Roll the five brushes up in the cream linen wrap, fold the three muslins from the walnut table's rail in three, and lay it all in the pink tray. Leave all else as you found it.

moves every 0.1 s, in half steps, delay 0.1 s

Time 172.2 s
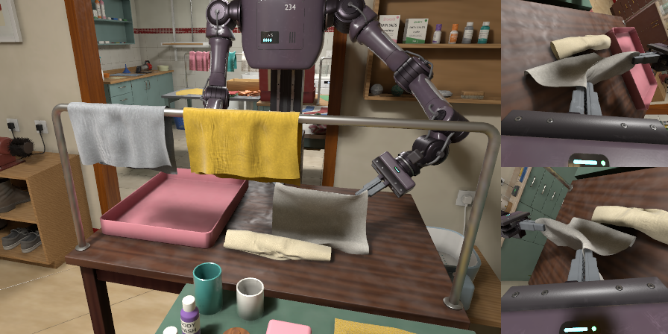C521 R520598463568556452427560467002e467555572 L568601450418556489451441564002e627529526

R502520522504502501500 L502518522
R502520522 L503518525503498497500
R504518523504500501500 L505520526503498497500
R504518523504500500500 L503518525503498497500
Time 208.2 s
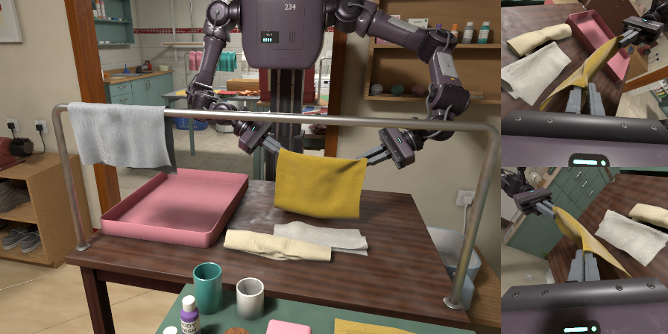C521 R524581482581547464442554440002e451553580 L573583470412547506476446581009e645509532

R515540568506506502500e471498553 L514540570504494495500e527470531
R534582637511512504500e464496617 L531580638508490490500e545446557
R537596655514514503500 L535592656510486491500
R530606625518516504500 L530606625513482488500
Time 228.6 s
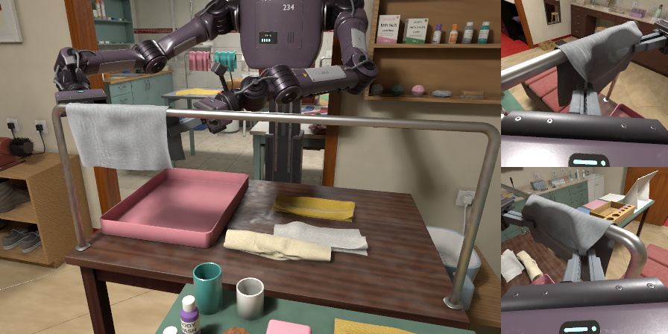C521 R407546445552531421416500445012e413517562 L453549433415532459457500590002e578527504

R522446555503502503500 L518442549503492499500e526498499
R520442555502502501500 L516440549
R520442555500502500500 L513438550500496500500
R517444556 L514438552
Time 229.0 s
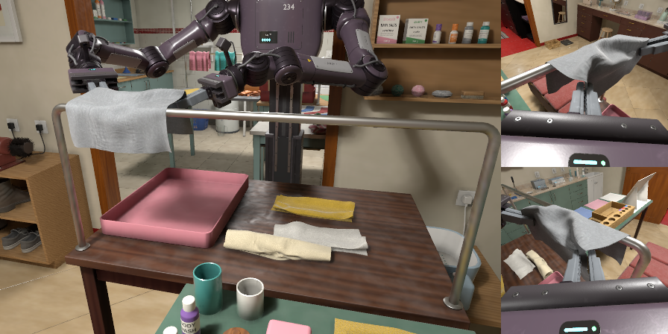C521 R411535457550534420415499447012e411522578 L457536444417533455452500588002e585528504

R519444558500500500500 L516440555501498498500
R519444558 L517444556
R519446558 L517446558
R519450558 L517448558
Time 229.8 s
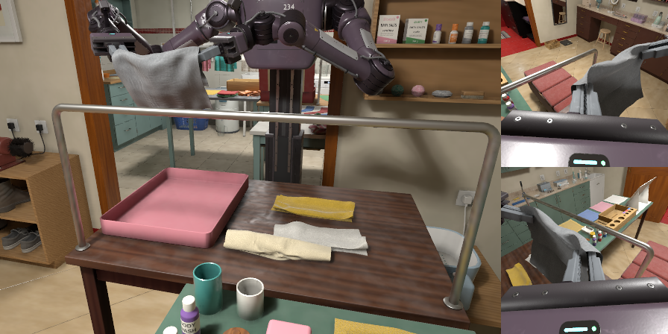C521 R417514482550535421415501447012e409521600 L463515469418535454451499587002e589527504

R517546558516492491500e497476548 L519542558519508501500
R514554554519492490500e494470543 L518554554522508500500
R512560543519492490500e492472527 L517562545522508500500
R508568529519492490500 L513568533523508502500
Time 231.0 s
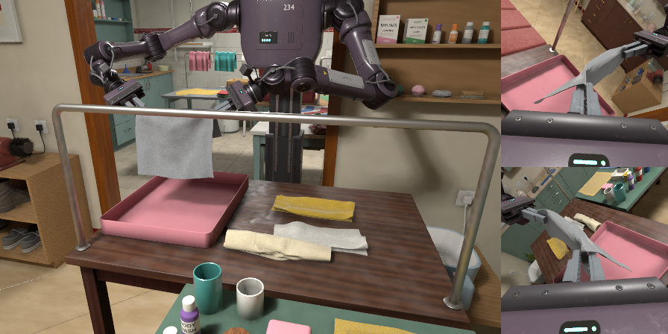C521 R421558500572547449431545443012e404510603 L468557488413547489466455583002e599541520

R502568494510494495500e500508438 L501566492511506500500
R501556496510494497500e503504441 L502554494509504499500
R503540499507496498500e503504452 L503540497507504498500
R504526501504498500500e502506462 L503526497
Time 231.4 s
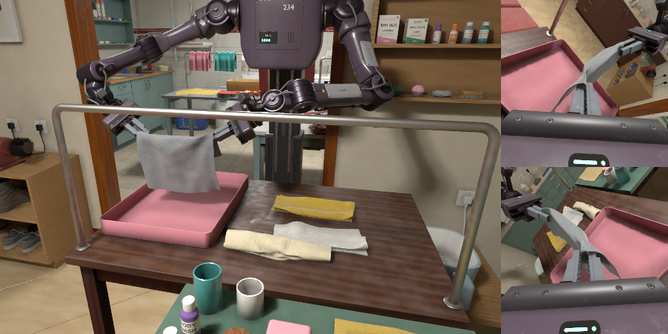C521 R420573498576548456435552444012e404511591 L468573487412548498469448579002e597543521

R503512503e500502477 L504514500502502501500
R503502503502500501500
hold
hold
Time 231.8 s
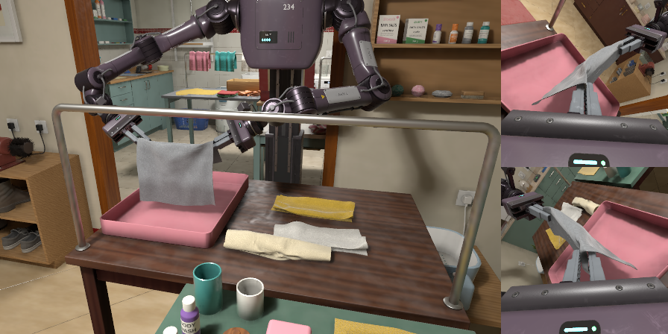C521 R420577498577548458436554445012e404511587 L468577486412548501471446579002e596543521

hold
hold
hold
hold
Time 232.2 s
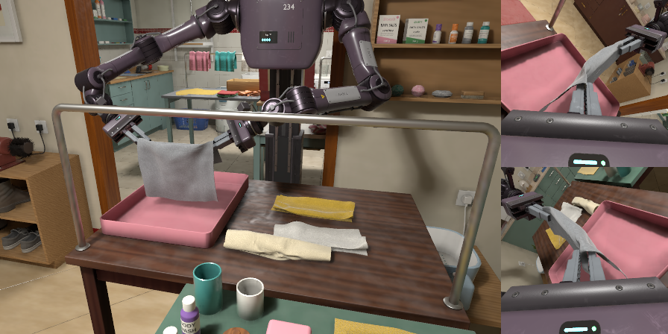C521 R420577498577549458436554445012e404511587 L468577486412548501471446579002e596543521

hold
hold
hold
hold
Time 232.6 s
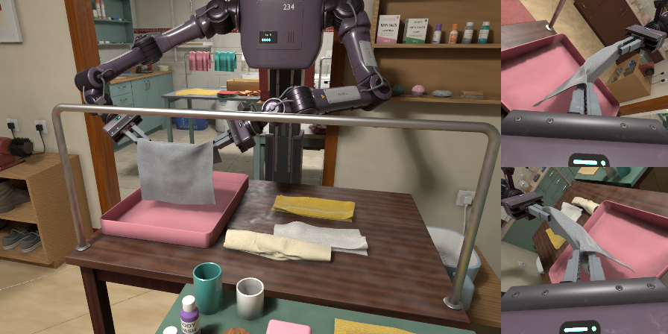C521 R420577498577549458436554445012e404511587 L468577486412548501471446579002e596543521

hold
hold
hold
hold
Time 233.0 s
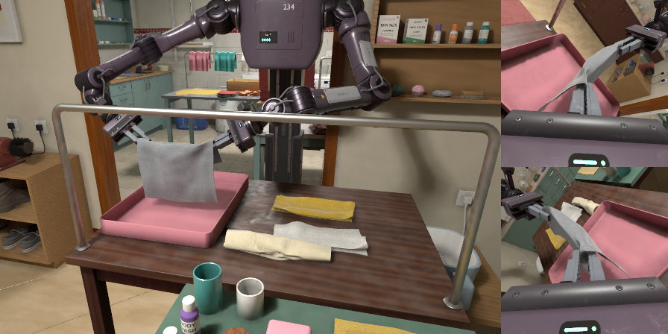C521 R420577498577549458436554445012e404511587 L468577486412548501471446579002e596543521

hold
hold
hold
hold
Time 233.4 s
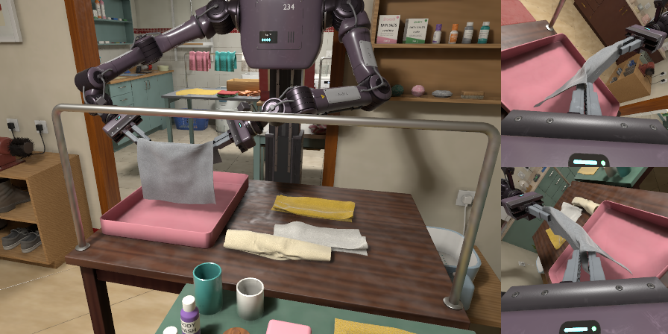C521 R420577498577549458436554445012e404511587 L468577486412548501471446579002e596543521

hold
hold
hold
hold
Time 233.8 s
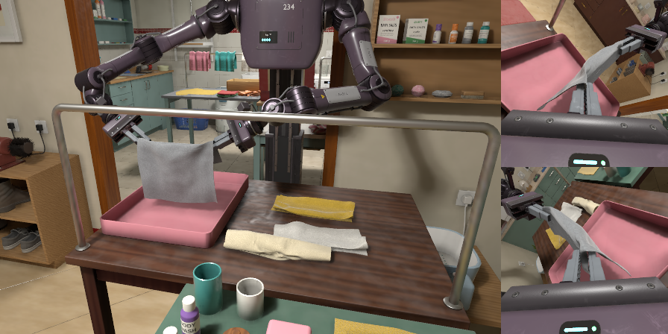C521 R420577498577549458436554445012e404511587 L468577486412548501471446579002e596543521

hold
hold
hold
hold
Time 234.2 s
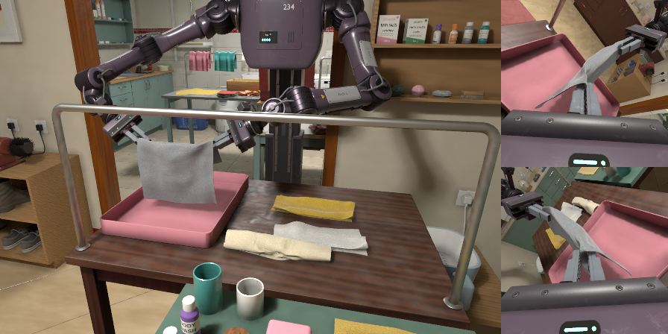C521 R420577498577549458436554445012e404511587 L468577486412548501471446579002e596543521

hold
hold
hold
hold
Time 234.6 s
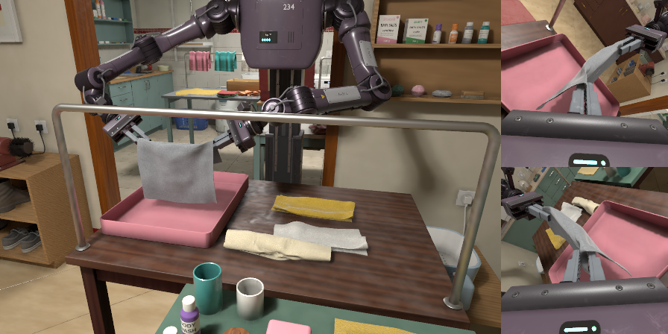C521 R420577498577549458436554445012e404511587 L468577486412548501471446579002e596543521

R514538559505502504500e491482548 L517538558504496495500
R527578615511504506500e483454590 L531576616508494490500e539528560
R535586639513506505500e486442582 L536590642509494488500e541530571
R534604626517510506500e498474546 L534608624511490487500e523528569
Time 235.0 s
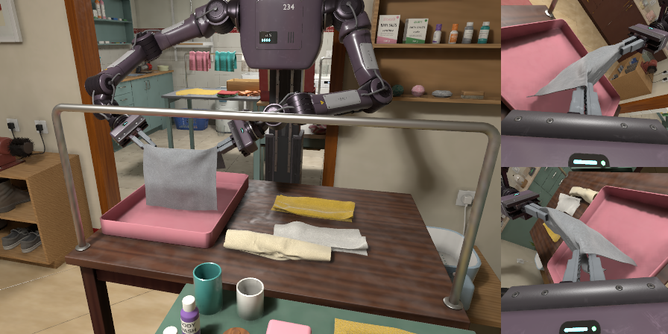C521 R423586509575552460434554448012e402506597 L470586498414551500467445576002e600546528

R528630601521512508500 L528634596515486484500e504526563
R517598558515510506500 L516600555511490487500
R504538519 L506538519
L503504503
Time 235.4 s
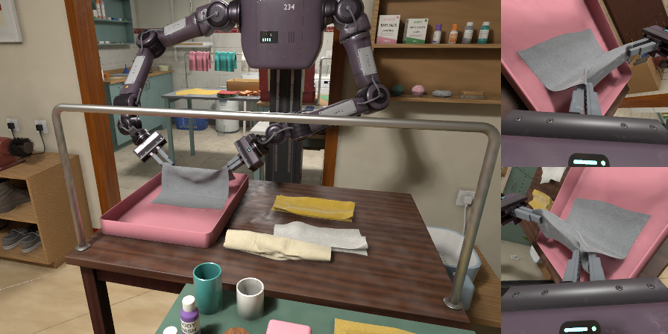C521 R428609531570560461429557460012e403506604 L476609519420560499456442569002e603551541

hold
hold
hold
hold
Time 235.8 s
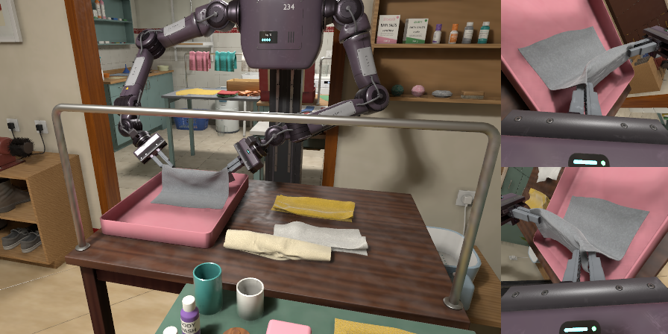C521 R428610531570560461428557460012e403506604 L476610519420560499456442569002e603551541

hold
R502498501
hold
hold
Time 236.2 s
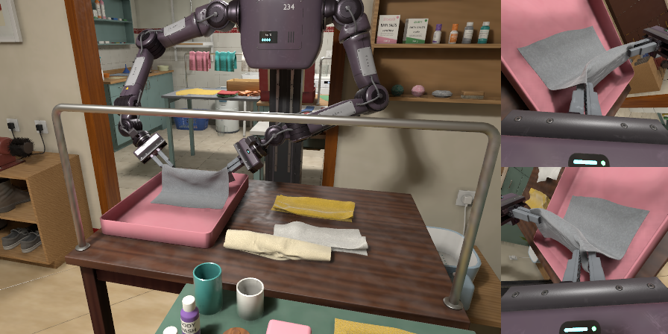C521 R428610531570560461428557460012e403506604 L476610519420560499456442569002e603551541

hold
hold
hold
R501498498504504500500 L503498497503496499500
R499496491507506498500 L502498494505494498500
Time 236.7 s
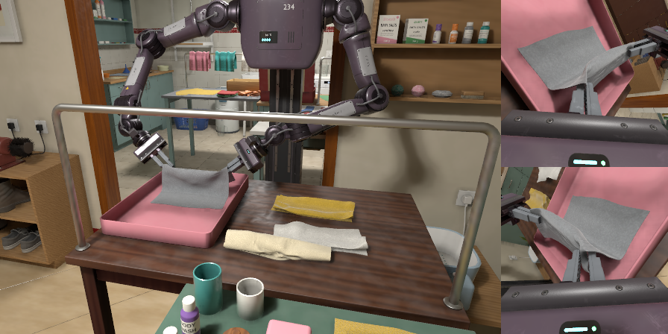C521 R428610531569560461428557461012e403506604 L476610519420560499455442568002e603551541

R499496487510510497500 L499498491510490497500
R498496482513514499500 L499498487514486497500
R497496480516516497500 L499498487515484495500
R497496480516516497500 L499498487515484495500
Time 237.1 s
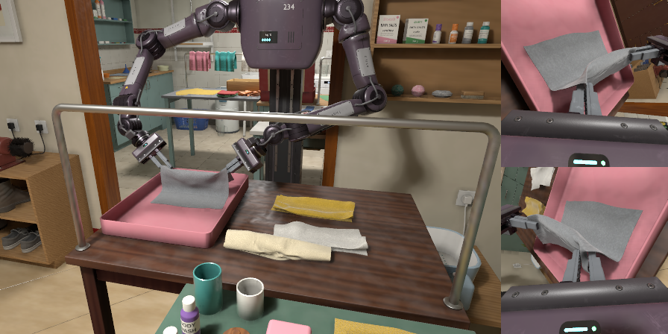C521 R427610527567563461426562473012e403507604 L475610517422562497448438559002e601552542

R497500480516516497500 L498500482517482496500
R497502480516518497500 L498504482517482496500
R496504481514518497500 L498506482515482495500
R497506484514518497500 L498508482515482495500
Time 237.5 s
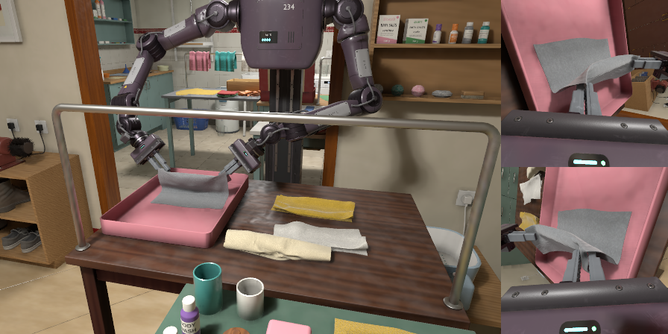C521 R426610522564566460425566490012e404509602 L474610513425566495439434543002e598553543

R496506483516518497500 L498508482517482496500
R496506483516518497500 L500508483515482495500
R496508483516518497500 L500510483514482497500
R496510483514518497500 L500512483514480497500
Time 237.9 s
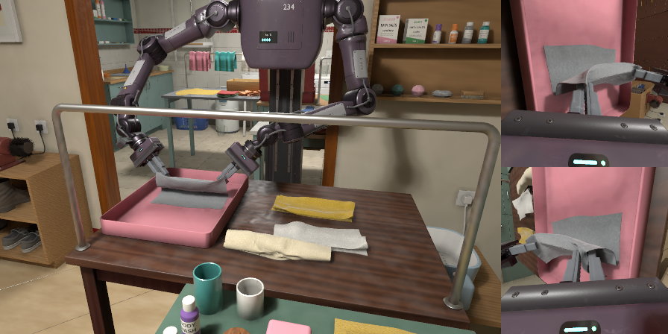C521 R425612518560569460427568509012e405512601 L473612509428569493432432527002e594554544

R496512483514520497500 L500514483515480495500
R495514485516520497500 L500514483515480495500
R495516485515520499500 L500516483513480494500
R493516485513520499500 L503518482513480494500
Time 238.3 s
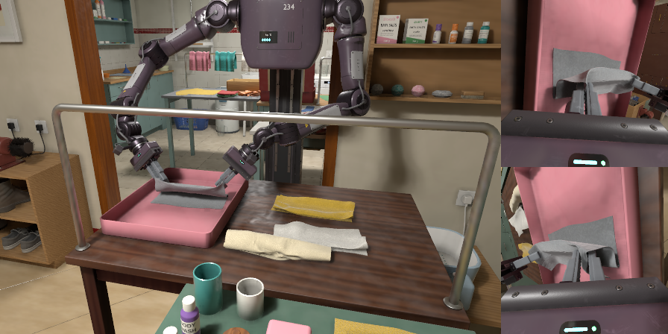C521 R425616514556572460432568527012e406516598 L471616505431572491428432508002e589555545

R492518486513520499500 L503520482513480494500
R492520486513520499500 L503522482512480496500
R492520488511518500500 L504522484510482495500
R493518491508516501500 L505520487508484497500
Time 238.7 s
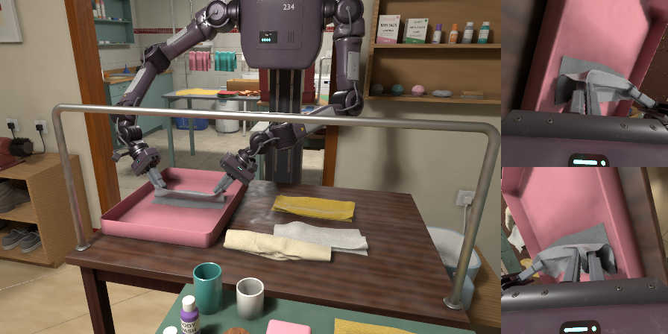C521 R424620510553575459439567543012e409520595 L470620501434575489426434491002e584555546

R493514495506512502500 L507514488505486498500
R493508497504508501500 L507510492503490497500
R494502500
R495500502501502503500 L510502497
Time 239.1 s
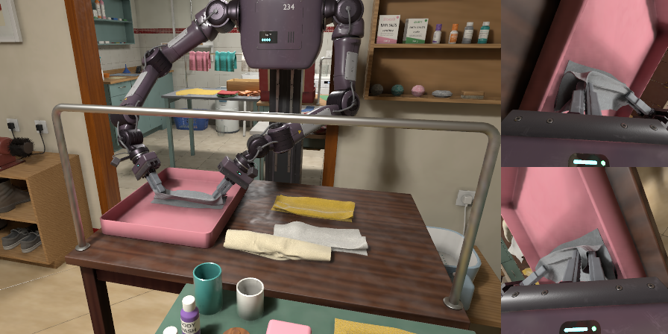C521 R424623508550576459443565550012e410523594 L469623499436576488426435483002e581556547

hold
hold
R497498501 L505502498
R500498500 L501502496499498497510
R500496500 L503498497501498498507
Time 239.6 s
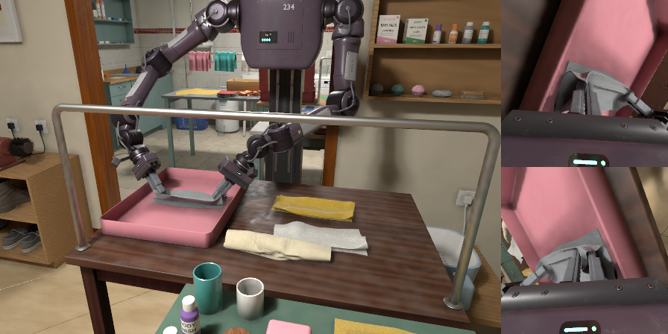C521 R424624508550576459443565550012e410524593 L469624499436576487426435483002e580556546

R499496502499500502510 L504496500500500500512
R499494504499500502507
L506496500e503498493
R504496501500500500500 Le501498492
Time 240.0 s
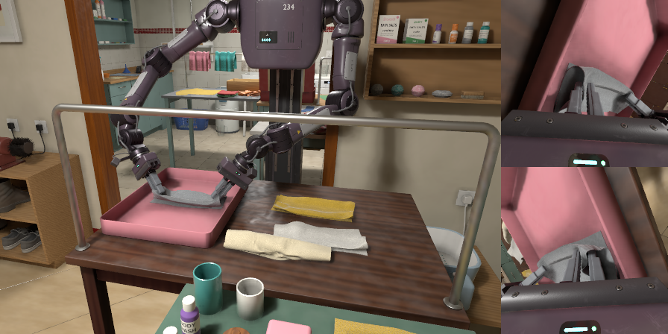C521 R423623508549577459442564550012e410523594 L469624499437576487426436482008e580555546

hold
R499494504 L506494500
R493488508 L513488501
R487482512 L520484503
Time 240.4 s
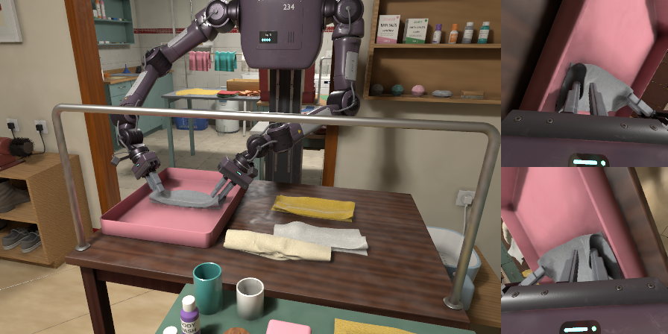C521 R423623508549577459442564551019e410523594 L470623499437576487426436483014e581555546

R484480513 L525480503
R484476513 L525476503
R485470511 L523472502
R486466510 L519470501
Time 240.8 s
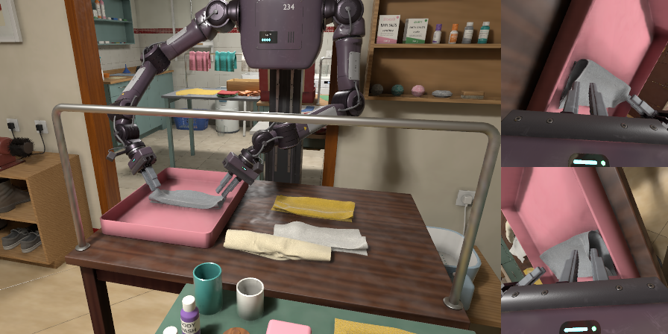C521 R419619510549577459442564551019e408520596 L474619499437576487426436483014e586556547

R488466508 L516466502500500500503
R493464508 L514464503
R495462507500500500503 L513464501500500500505
R495462507 L510464502500500500500
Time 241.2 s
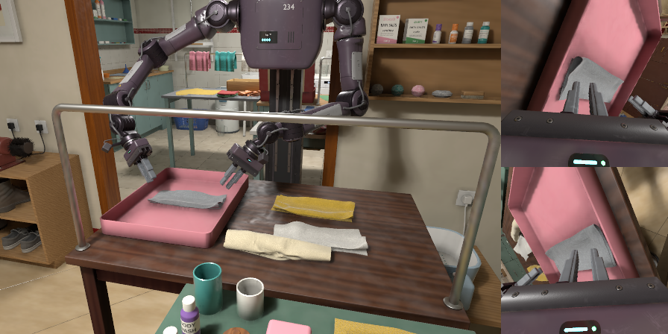C521 R416611512549577459442564551019e406514599 L478611499437576487426436483017e589556548

R497464507 L509464504
R498468506 L507468503
R500474506 L507474503500500500503e503498493
R500480504 L506482502
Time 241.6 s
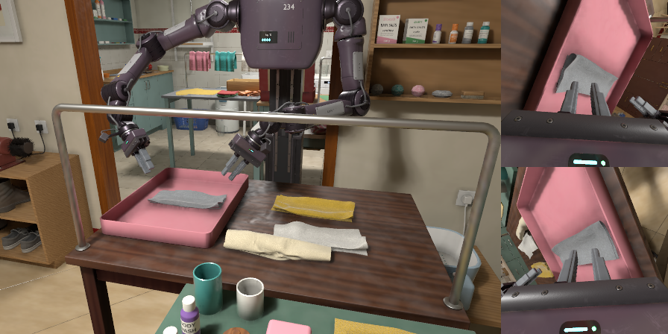C521 R415604513549577459442564551022e404509602 L479604499437577487425436483019e591556549

R501486503 L504488501
R501492503 L504492501
hold
hold
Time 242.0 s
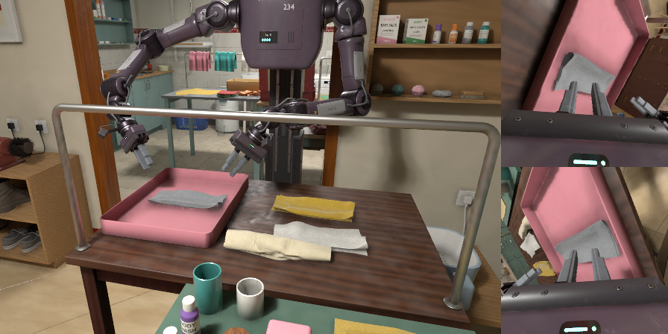C521 R415601513549577459442564551022e403506603 L480601499437577487425436482022e592556549

hold
hold
L502500501
R500496500 L500500500
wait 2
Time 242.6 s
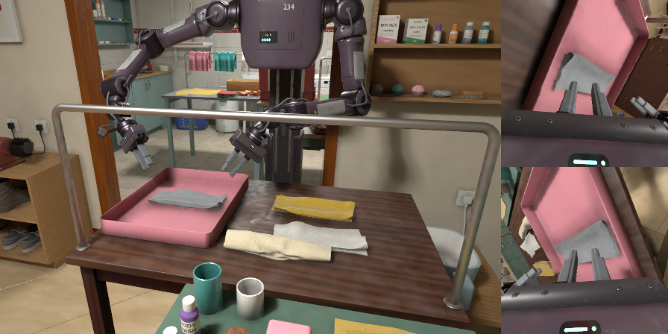C521 R414601513549577459442564551022e403506603 L480601499437577487425436483022e591556549

hold
R515496499499494504500 L513498499498506499500
R531494497498486506500 L527496497495514496500
R548492492496480509500 L537494493492520493500
R559490490498476512503 L544494491493526491503
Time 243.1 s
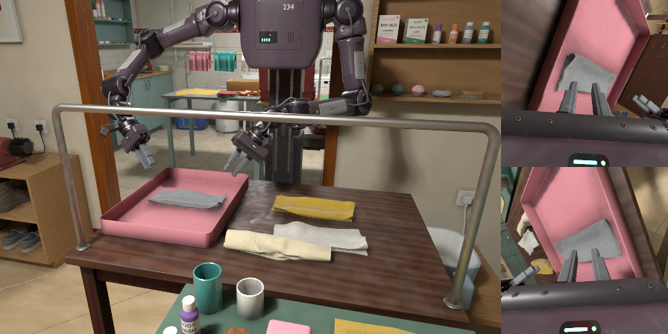C521 R417600513550577461439563547022e403507602 L482601499438577489424437488022e593555547

R566490491497472514500 L551492489491530490500
R570490490496468516500e500510477 L555492491489532489500
R570488490496466516500 L557492490489532489500
R569488488494468515505 L557492490490532488500
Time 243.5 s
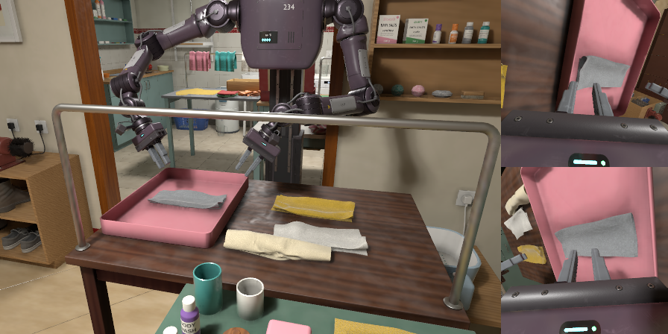C521 R431599510549582469424557531022e403508599 L493600496442581496419442510025e597553541

R571490488495468513500 L556492489490532488500
R571490488496468516500 L556492489489532489500
R571488488496468516500 L556492487489532489503e527468457
R571488488496468516500 L558492488491532490500e532460448
